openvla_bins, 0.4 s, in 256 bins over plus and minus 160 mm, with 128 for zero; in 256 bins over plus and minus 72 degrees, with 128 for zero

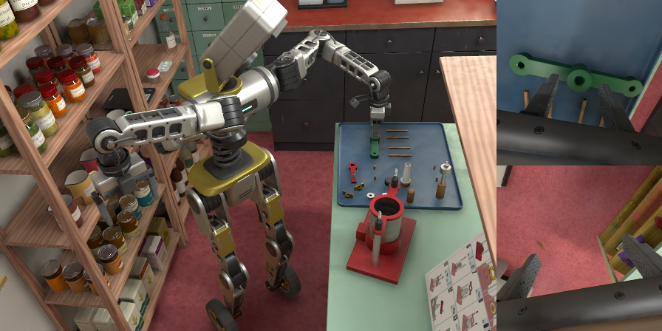R -268 95 1100, 11 75 65, 79 -46 40, 110. L 465 -128 1741, 11 75 65, 20 -66 72, 54. Base. Camera 2031, -11 -75 -65

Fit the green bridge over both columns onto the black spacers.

128 128 128 128 128 128 255 130 140 138 128 128 128 125 128 128 128
